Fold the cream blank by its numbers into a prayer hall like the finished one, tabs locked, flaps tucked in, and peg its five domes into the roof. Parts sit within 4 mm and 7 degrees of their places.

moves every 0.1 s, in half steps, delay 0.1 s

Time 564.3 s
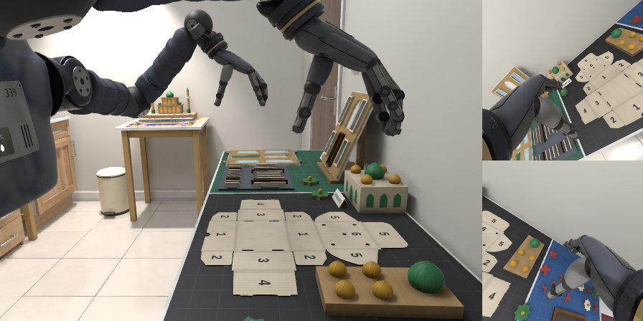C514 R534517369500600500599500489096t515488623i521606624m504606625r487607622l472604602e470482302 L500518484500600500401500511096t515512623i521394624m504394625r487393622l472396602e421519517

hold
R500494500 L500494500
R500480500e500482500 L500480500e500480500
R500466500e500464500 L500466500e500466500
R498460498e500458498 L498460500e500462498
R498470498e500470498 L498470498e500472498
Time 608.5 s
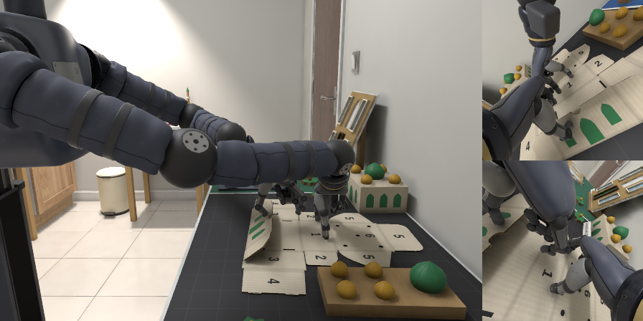C514 R548590448503600501515499599079t511501624i524595625m504596625r490540566l478539559e481532385 L525583449508600498402509515046t513497615i515416617m506456575r490460566l479461560e464534528

Rt506503501m502508501 Lt504490501
R518516500500500502500t508502501m502506501 L516510500498500500500t504488500i500500499
Rt509503502m502505501 Lt505487500
Rt508502501m501502500 L516516500t504489498
Rt506503501m501498500
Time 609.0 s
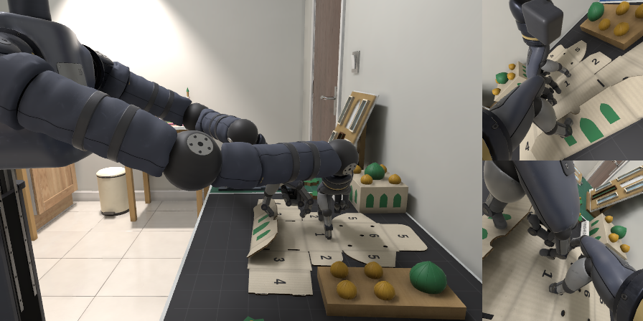C514 R551590448503600501515498599084t514499624i524595625m507602626r490540566l478539559e481533385 L527583448501600498401501515040t515491616i515416616m506456575r490460566l479461560e466533526

Rm501496500
Rm501495500
Rt506502501m500494500
Rm500494500
Rm499493500
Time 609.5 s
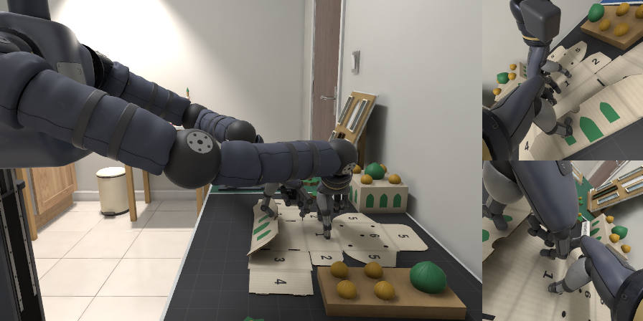C514 R550590448503600501514499599082t515499625i524595625m507599626r490540566l478539559e481532385 L527583448503600498401503516039t516490614i515416616m506456575r490460566l479461560e466534526

Rt505502500 Lt501493500
hold
R500516496m500495500
hold
Rm500494500 Lt501494501
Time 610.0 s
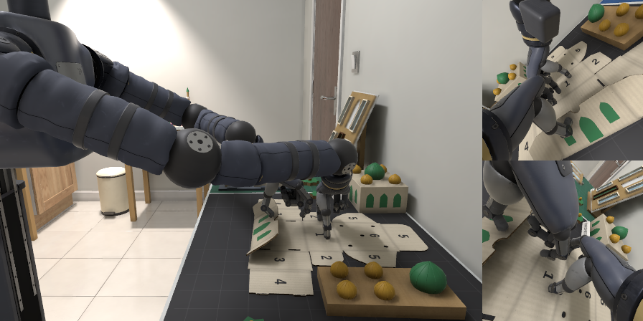C514 R550590448503600501514499599082t515499624i524595625m507597625r490540566l478539559e481532386 L527584448503600498401504516039t515490614i515416616m506456575r490460566l479461560e465534526

hold
hold
Rm499493499
hold
hold
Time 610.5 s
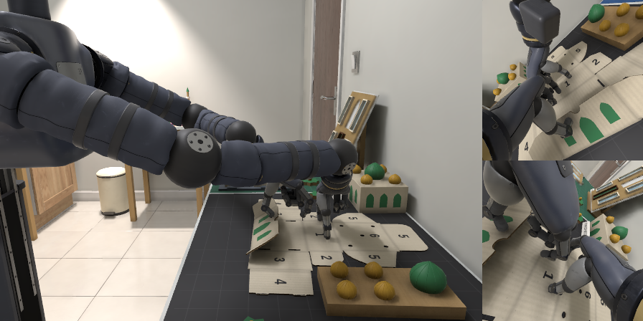C514 R550590448503600501514499599082t515498624i524595625m506596625r490540566l478539559e481532386 L527583448503600498401504515040t515491615i515416616m506456575r490460566l479461560e465534526

Rm500492500 L492510506500502484500
L478504508498504468500t501493501
Rt505504500 L458498508496508462500
L444492510494512464500t500498501e450520550
Rm499491500 L438494520494516468500t499501501e444508562
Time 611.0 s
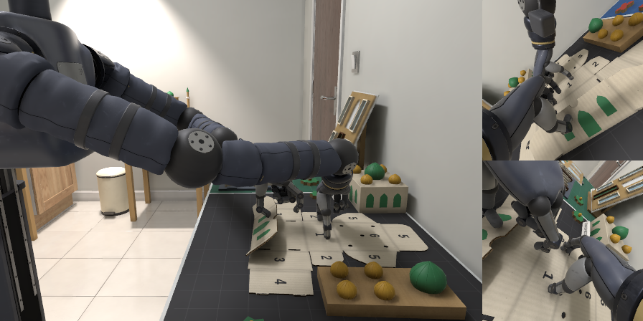C514 R550590448503600501514499599082t516498624i524595625m507596625r490540566l478539559e481532386 L522582449523597495405524519033t516484615i515416616m506456575r490460566l479461560e460537531

R498516494500502502500t504505501 L440500536494520474500t499502500
Rt503504501 L448512554496522484500t499503500
R498516498m500499501 L460518568498520492500t499504499
Rt503504501m500500501 L470524572498520496500
Rm500501501 L478524566498518500500t500503499
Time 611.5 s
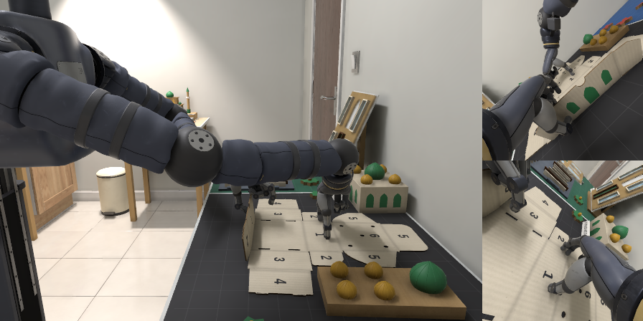C514 R550590448502600500514499599078t516499624i524594625m506589625r490540566l478539559e481532386 L509583462537592487415540534037t515488615i515416616m506456575r490460566l479461560e444536549

Rt502504501m500502501 L488516540500510500500t500502500
Rm500503501 L498508514
R498516496m500504501
Rt501504501m500506501 L502502500500500502500
Rm500506501 L502502500
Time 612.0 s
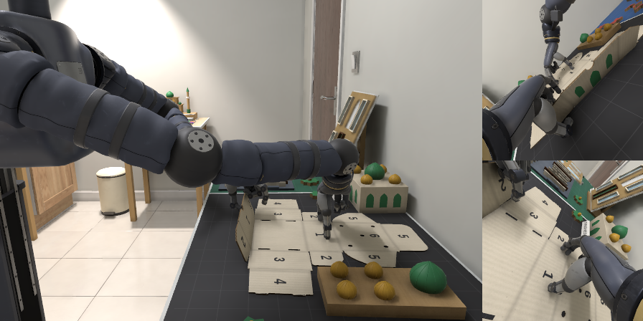C514 R550590448502600501515499599077t516500625i524594625m506590625r490540566l478539559e481532386 L507585469537591484417540539040t515491615i515416616m506456574r490460566l479461560e436531557

Rt501502500m500507501
R498518498m500508501
R498528498t500502500
R496538498t500501500m500509500
R496540498m500509500
Rm500510500
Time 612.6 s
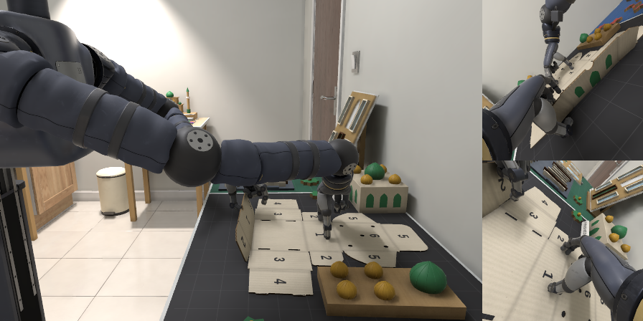C514 R550590448503600501515499599079t516499624i524594625m506591625r490540566l478539559e481532386 L506585469537592484417540539040t515491615i515416616m506456574r490460566l479461560e436531557

hold
Rt500504501m500511501
Rt499504501 L502502498500498500500
L490492484498490496500e502512492
Rm500510501 L478480468494480492500
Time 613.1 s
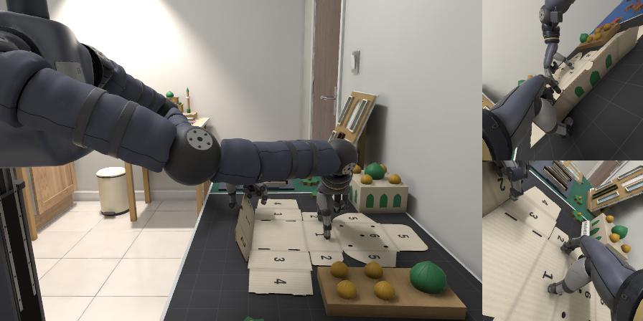C514 R550590448503600501515499599081t516498624i524594625m506594625r490540566l478539559e481531387 L506585468537592484417540539040t515491615i515416616m506456574r490460566l479461560e436531557

L480478456494476494500
L490482450496474496500
Rt499505501 L504486442500472498500
L514490438500474500500
Rt498506500m500506500 L532488456500484502500e544526438
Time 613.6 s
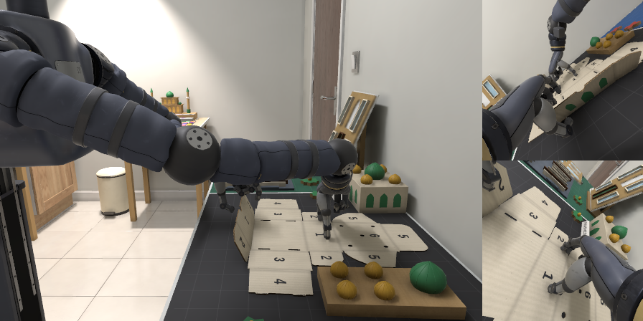C514 R550590448503600501515499599083t516498624i524594625m506597625r490540566l478539559e481531387 L502580457545589490413546519040t515491615i515416616m506456575r490460566l479461560e440544546

Rm500505500 L548486482502494504500e540496470
L560486496502498510500e540480484
Rm500503501 L562490496502500520500
Rt498506501 L564498496504500526500
L564508494504500526500
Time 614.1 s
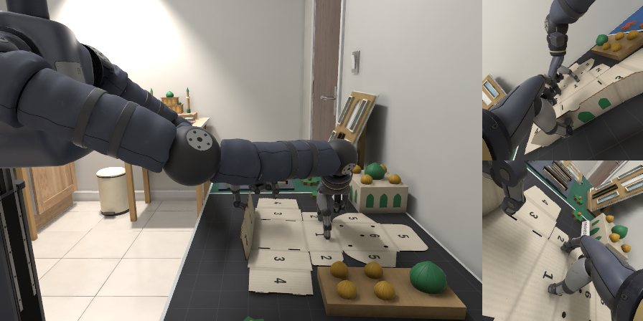C514 R550590448503600501515499599083t515498624i524595625m506597625r490540566l478539559e481531387 L512576451538592494409539513040t515491615i515416616m506456575r490460566l479461560e451544536

Rm501502501 L564520494504500526500t500499500
Rt498507501 L562528496504502524500
Rm501501501 L554538496502500522500e528484474
L546542496502500518500
L530532500t499498499
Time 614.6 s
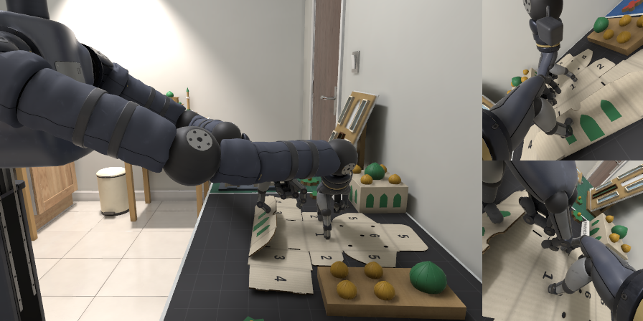C514 R550590448503600501515499599083t515498624i524594625m506597625r490540566l478539559e481531387 L526581449517599497402517514041t515492615i515416616m506456575r490460566l479461560e461539528

Rt498508501m501500501 L520524502500500502500t500494499
hold
Rm502499501 Lt500492498
Lt500491498
Rm502498501 Lt500490498
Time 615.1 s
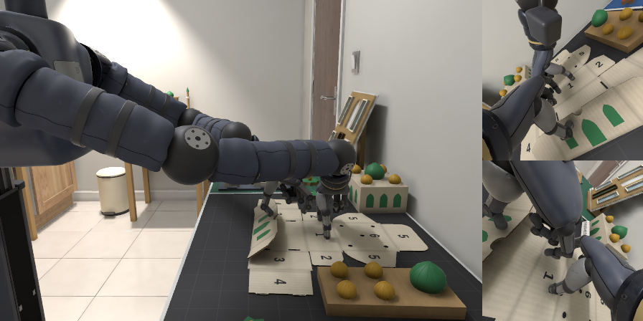C514 R550590448503600501516499599082t514498624i524594625m506597625r490540566l478539559e481531387 L528582449511599498402511515045t515495616i515416616m506456575r490460566l479461560e463538526

Lt500489498
Rt500509502 L516518504t500489498
Rm502497501 Lt500489498
hold
Rm502497501 Lt500489497
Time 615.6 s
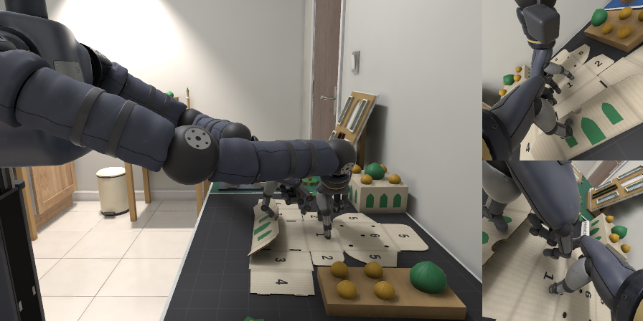C514 R550590448504600500516499599082t514498625i524594625m506597625r490540566l478539559e481531387 L527583449511599498402511515042t515493615i515416616m506456575r490460566l479461560e463538526

Rt501509501m502496501
Rm502496500 Lt500488497
Rt502509500
Rm502495500
hold
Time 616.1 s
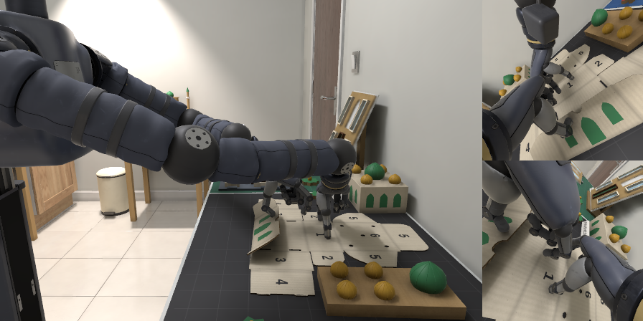C514 R550590448504600500516499599082t514498625i524594625m506596625r490540566l478539559e481531387 L527583449511599498402511515040t515491615i515416616m506456575r490460566l479461560e462538526

hold
Rt503510501m502494500
hold
Rm501493500 Lt500491499
Rt503511501
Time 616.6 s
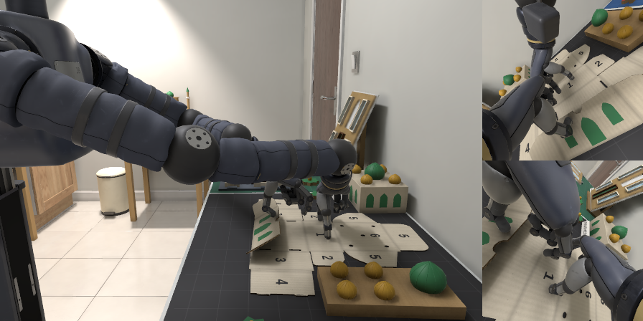C514 R550590448503600501515499599082t514498624i524595625m508597625r490540566l478539559e481531387 L528583449511599498402511515039t515490614i515416616m506456575r490460566l479461560e462538526

Rt504511501 Lt500491500
Rm500492501
Rt504511502m499492501
Rm499491501
Rt504512502
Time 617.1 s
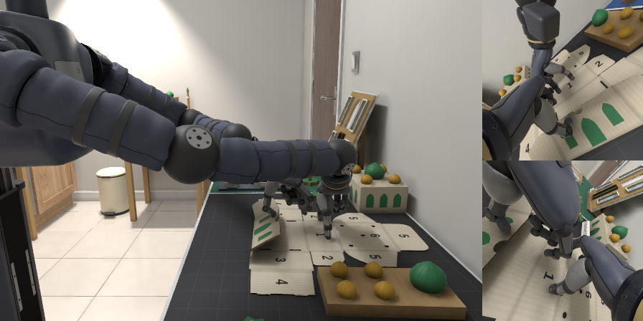C514 R550590448503600501515499599082t514498624i523595625m508596625r490540566l478539559e481531387 L528583449511599498402511515040t515490614i515416616m506456575r490460566l479461560e462538526

Rm499491500
Rt505512501 Lt500491500
hold
Rt505513501m499491500 Lt499491500
Ri501500500
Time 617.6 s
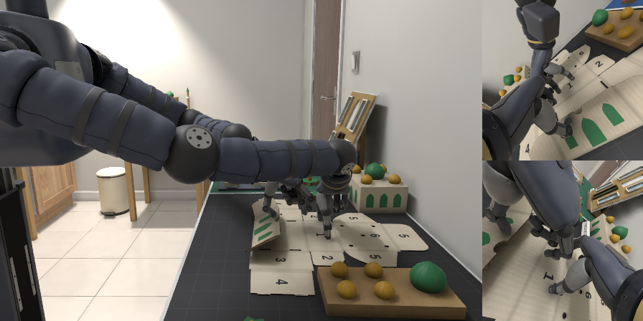C514 R550590448503600501515499599082t514498624i523594625m507596625r490540566l478539559e481531387 L528583449511599498402512515040t515491615i515416616m506456575r490460566l479461560e462538526

Rt506513502m498490500 Lt499490500
L512516504
Rt506514502 L514520504502500502500
Ri502501501m498490500 L516526504
Rt507514501 L516528504502498502500t500490500
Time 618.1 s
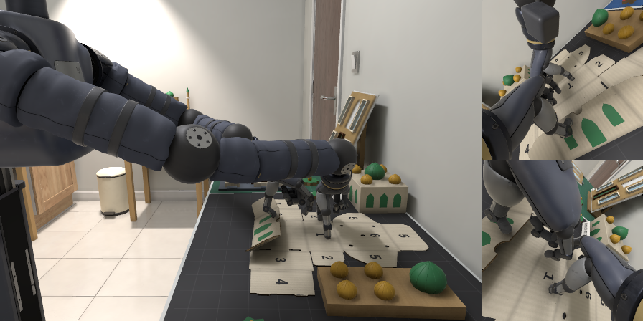C514 R550590449503600500514499599082t514498624i523594625m507596625r490540566l478539559e481531388 L528583449510599498402511515040t515491615i515416616m506456575r490460566l479461560e463538526

Rm499489499 L516532504
Ri502500500 L518534506500498500500
Rm499487499 L518538506500500500500t501489501
Rt508512501 L516542506
Ri502499499 L516544506502500498500t502489501
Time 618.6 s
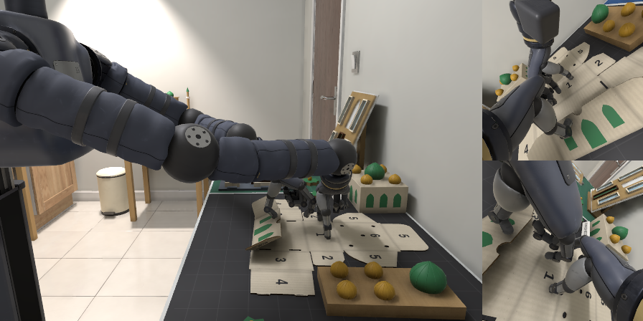C514 R550590448503600500514499599082t513499624i523595626m506597626r490540566l478539559e481531388 L529584448507600498401507514041t514492615i515416616m506456575r490460566l479461560e464538524

Rm499486499 L516548508
R510510500500500502500 L510506500500500500500
Rt509513501
Rt506509501 L510512500498500496500t502490501
Rt501506500i499500500m500505500
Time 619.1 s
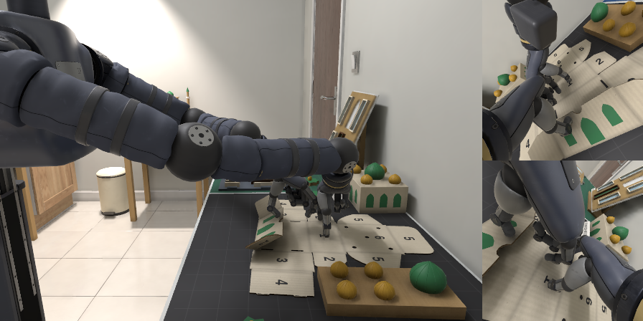C514 R551590449503600500514500599070t521504625i525594625m505585625r490540566l478539559e482530388 L530584448504600499401504515037t514488615i515416616m506456575r490460566l479461560e465537523

Rt500503501m501510501 Lt503493500
Rt499501500m501510500 Lt503495500
R502512500t499500500m501505500
Rt498499500m500502500 Lt503496500
R500518498t497498500
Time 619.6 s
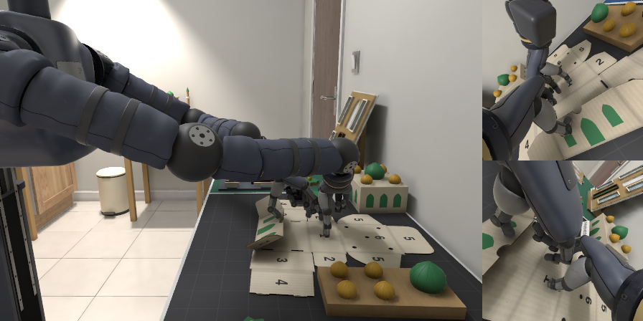C514 R551590449503600500514500599074t520505625i524594625m506594625r490540566l478539559e481530388 L530584448505600498401505515037t515488615i515416616m506456575r490460566l479461560e464537524

R502530498t497497499 Lt503496500
R502536496t496497499 Lt503497500
R500536492t495498499
Rt494499500m500502501 Lt502499501
Rt494499500
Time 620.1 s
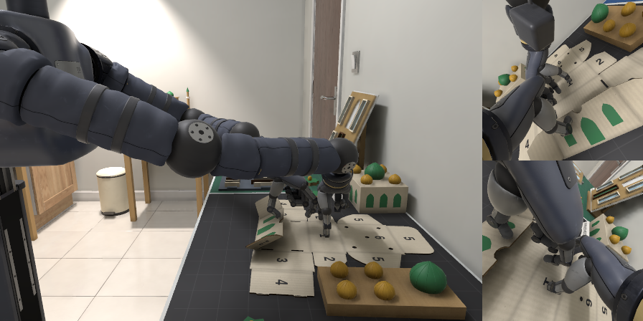C514 R551590450503600500514499599078t519501624i524594625m506593625r490540566l478539559e481529390 L530584448505600498401506515037t515487615i515416616m506456575r490460566l479461560e464537524

Rt493499500m500503501 Lt502500501
hold
Rt492498500m500504501 L504516500
Rt491498500 L504522500t502501500
L504528500
Rt490498499m501505501 L504532500
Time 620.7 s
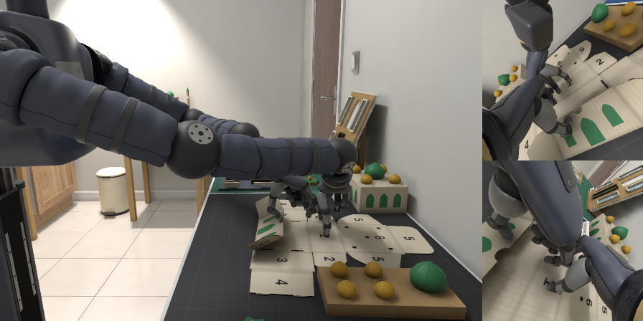C514 R551590450503600500515500599077t518501625i524594625m506593625r490540566l478539559e481530390 L530584448506600498401506515038t515488614i515416616m506456575r490460566l479461560e464538524

L504536500t502501501
Rt490497499m501505501 L506538500
Rm501505501 L506542502
L508544502t502499502
R504536492 L508546504
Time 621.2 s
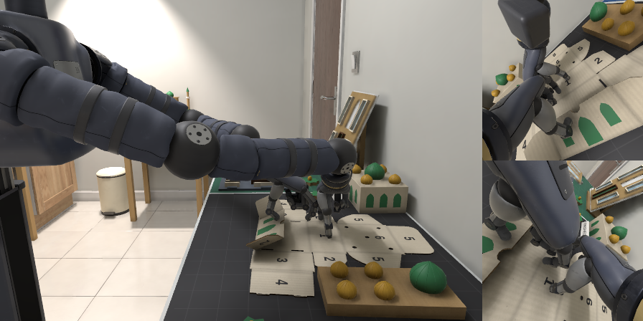C514 R551590449504600501515499599080t512499624i524594625m506594625r490540566l478539559e481530389 L530586448505600498401505515039t515490613i515416616m506456575r490460566l479461560e464538523

L508548504
Rt499499499 L506548504
Rt500499500m501505501 L506550504
Rt501500500
Rt502500501 L506550506
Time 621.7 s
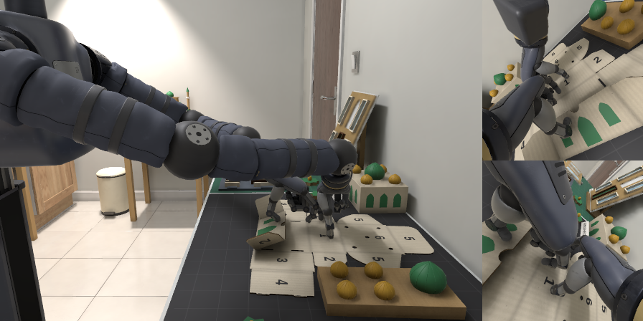C514 R551590449504600501515498599081t510498624i524594625m506595625r490540566l478539559e481530389 L530587447504600498401504515039t514489613i515416616m506456575r490460566l479461560e464539522

Rt503500500 L506550506
Rt504500500 L506550506
Rt504500500 L506550506t504500503
Rt505501501 L506550506
Rt506501501 L506550506
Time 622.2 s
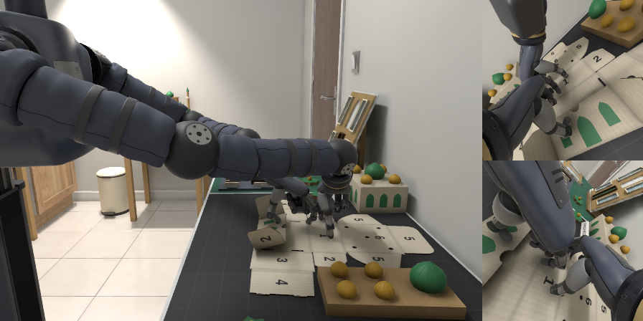C514 R551590449504600501514498599081t511498624i524594625m507595625r490540566l478539559e481530389 L530588447504600498401504515038t514489612i515416616m506456575r490460566l479461560e464539522

Lt504499502
Rt507501501m500504501 L506552506
Rt508501501
L506550506
Rt509501501 Lt504500503
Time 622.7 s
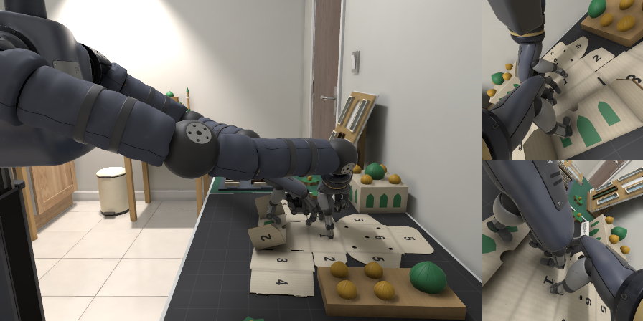C514 R551590449505600501514499599081t511499624i524594625m507595625r490540566l478539559e481530390 L530588447504600498401504515038t514488611i515416616m506456575r490460566l479461560e464540522

Rt510501500m500503501
hold
Rt511501500
Rt510501501
Rm499503501 Lt505499503
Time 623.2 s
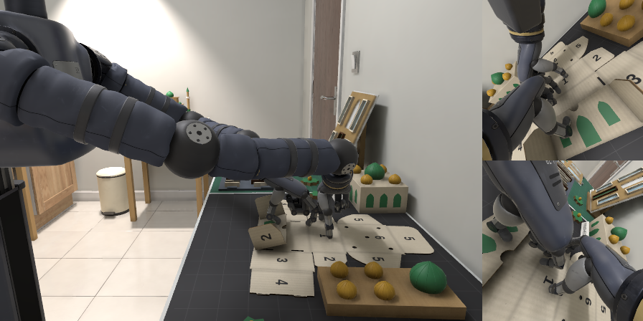C514 R551590449505600501514499599081t515498624i524594625m507595625r490540566l478539559e481530390 L530589447504600498401504515038t514488611i515416616m506456575r490460566l479461560e464540522

Rt508502501
L506548504t505499504
L508550504
Rt504503500m500503501 L508552504
Rt503503500m500502501
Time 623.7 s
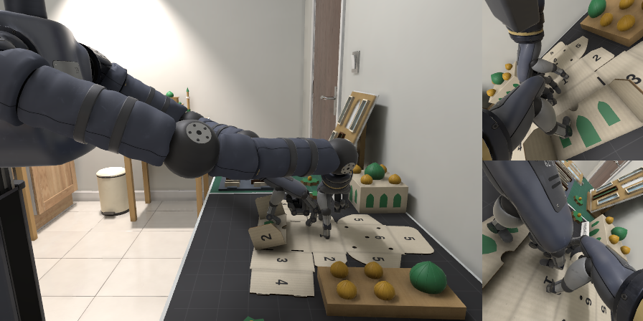C514 R551590449504600501514499599082t519498625i524594625m506595625r490540566l478539559e481530390 L530589447504600498401504515038t514488611i515416616m506456575r490460566l479461560e464540522

Rt501503500 L506554506
Rt500504501
Rt499504501 Lt506499503
Rt498505501 Lt506499504
Rt498505501
Rt497505501 L508554506
Rt496505501m501501501
Rt496506500 Lt507499504
Rt495506500
Rm502501501 L508554504
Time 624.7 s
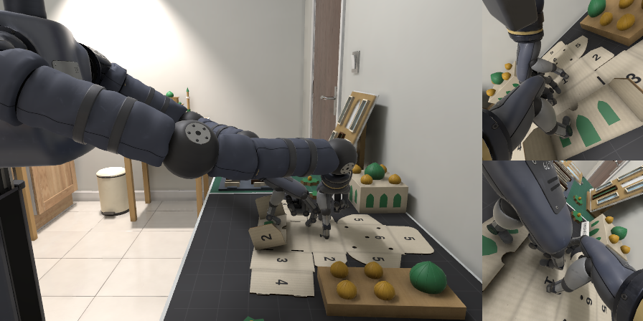C514 R551590449504600501515499599082t519498625i524594625m506595625r490540566l478539559e481530390 L530589447504600498401504515037t514488610i515416616m506456575r490460566l479461560e464540522

Rt494506500
Rt493507500 L508554504
hold
Rt493507500
Rt493507500m502500500
Rt494507501
Rt494506501
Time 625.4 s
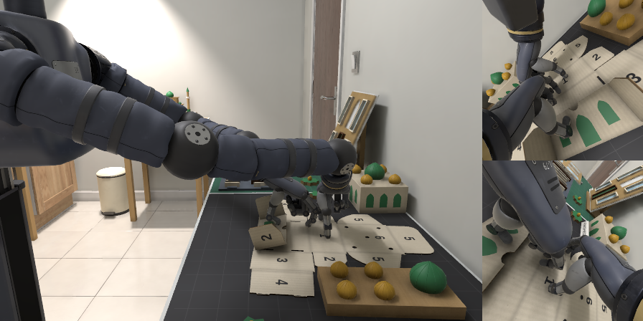C514 R551590449504600501515498599081t515499624i524594625m506595625r490540566l478539559e481530389 L530589447504600498401504515037t514488610i515416616m506456575r490460566l479461560e464540522

hold
hold
Rm501499501
L506546506500500494500
L498518510500502488500t506498504
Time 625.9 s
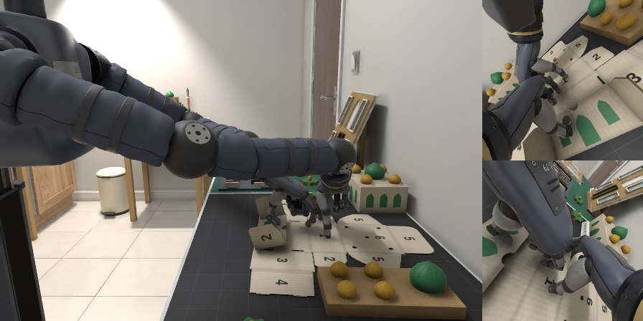C514 R550590449504600500515499599081t515499624i524594625m507596625r490540566l478539559e481530390 L530589448504600498401504515037t515488610i515416616m506456575r490460566l479461560e464540522

Rt495507500 L486488514498506482500
L468470512496508476500
Rm498499502 L454462508494508472500t501502501
Rt493509501 L450470506494510470500t499503501e458508548
Rt492509501 L452482510492512470500t498503500e452508550
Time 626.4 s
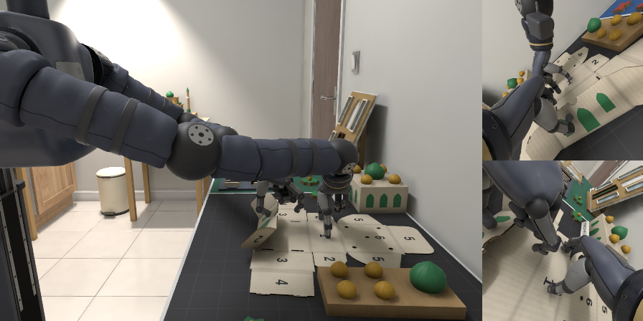C514 R551590449503600501515499599082t517498624i524594625m509595625r490540566l478539559e481530389 L522581450522598495405522521035t520486613i515416616m506456575r490460566l479461560e458541530

Rm497499502 L452498526492516476500t496503501
Rt492509500 L454510544494520484500t496503501
Rt492510500m497499501 L462516556498520492500
Rt492510500m497499501 L472522562498520496500
L482526564498518500500
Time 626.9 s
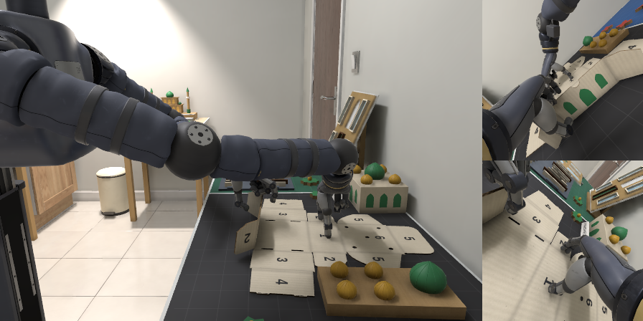C514 R551590449503600501514499599081t515499624i524594625m507595625r490540566l478539559e481530389 L510580459536592487414539534040t516490615i515416616m506456575r490460566l479461560e443540547

Rm497500501 L488528560500516502500
L496518536
Rm497499501
Rm497499501 L508510502500500502500
Li500501500
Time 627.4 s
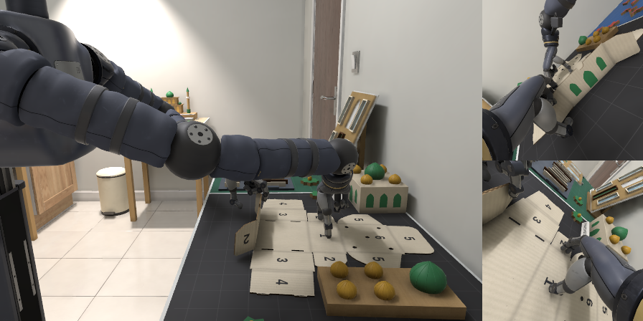C514 R551590449503600501514499599081t514499624i524594625m506595625r490540566l478539559e481530389 L507583469536592483418539542040t516490615i515415616m506456575r490460566l479461560e433533557

hold
Rt494509501 Lm500501499
R502532492 Li500502500
R502522490 L508506500
R502508490 L506502500
R504496492t495508500m500498501 Li500501500e506492502
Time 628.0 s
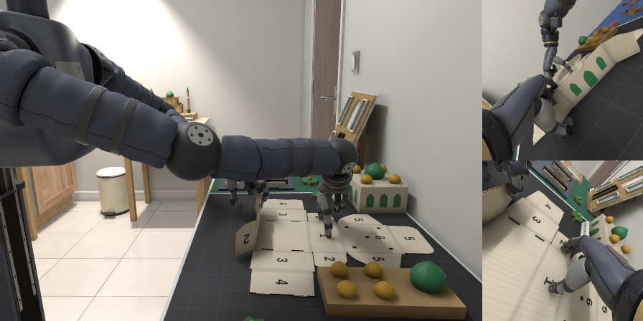C514 R551590449503600500515499599080t514500625i524594625m505596625r490540566l478539559e481530389 L507583469536592483418539542039t515491615i515416616m506457574r490460566l479461560e433533557

R502486496t498504500m500497501 Li500501501m501500500
R500486500t502499500m501498501 Li500500501
R496492502t505493499m501500499 L498502500i500499500
R486502504500496500500t505492500m501501499e500502488 L492502502m500500501
R478506506500494502500m501501499 L484502504
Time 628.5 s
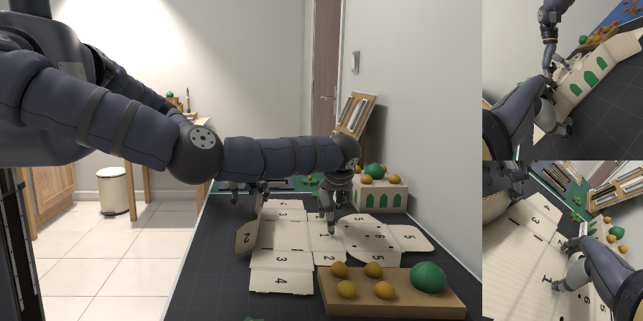C514 R551587448503600501514499599074t512505625i524594625m505594626r490540566l478539559e482531386 L507583469535592483418539542039t515491615i515416617m507457574r490460566l479461560e434532558

R474506508500494502500t502497500 L472502506
R474504510502496502500 L464502508
R476504510500496502500 L458502508m499500500
R480506506500496502500 L460502508i500502499
R482504506500494502500 L468502504
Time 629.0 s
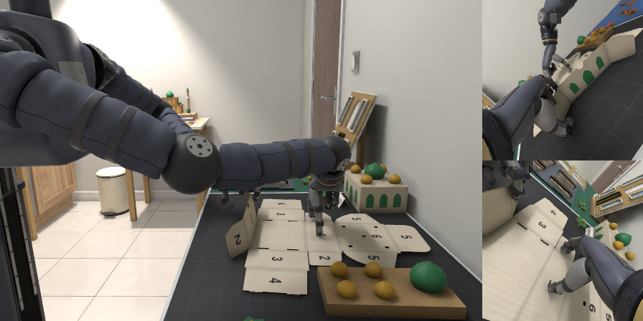C514 R546588450501600501510499599080t515499625i524594625m506594626r490540566l478539559e480533383 L501583470535592483418539542040t515491615i515415616m507457575r490460566l479461560e428532560

R484504506 L476502504i500502500
R484504506500498502500 L484502502
R486508504 L492502502
R492516502 Lm501499500
R498526502 L500502500
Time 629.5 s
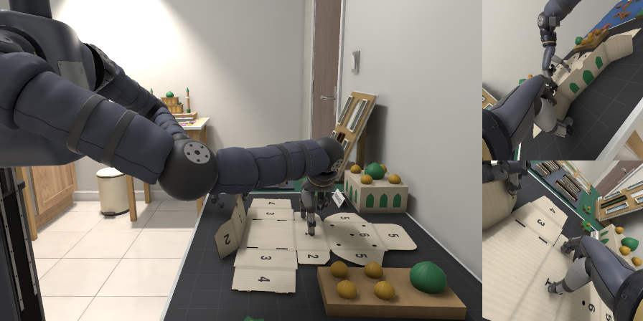C514 R541590452500600501507499600080t515499625i524594625m506594625r490540566l478539559e479536381 L494583471535592483418539542039t515491615i515416616m506457574r490460566l479461560e424531562

R500538500t500501500
R500546498 Li501501500
R500548494t499505500m501504501
Rt499507501m501506502
Rt499508501i499501501m500507502
